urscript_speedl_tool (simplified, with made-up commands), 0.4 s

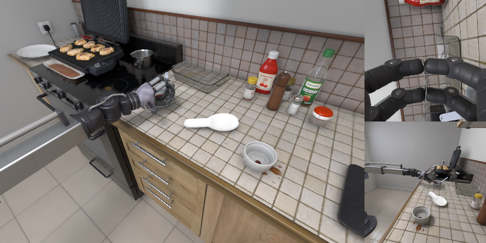R -44 360 607, 81 6 58, -9 100 3, 0, tips 18 -8 130, 18 6 130, -18 6 130, -18 -7 130. Camera 476, -1 66 75, 100 2 0

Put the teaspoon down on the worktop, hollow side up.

speedl(in_tool([0.000, -0.005, 0.000, 0.03, -0.01, 0.03]), a=5)
rq_move(255)
set_thumb([0.000, 0.000, 0.000])
set_index([0.000, 0.000, 0.000])
set_middle([0.000, 0.000, 0.000])
set_ring([0.000, 0.000, 0.000])
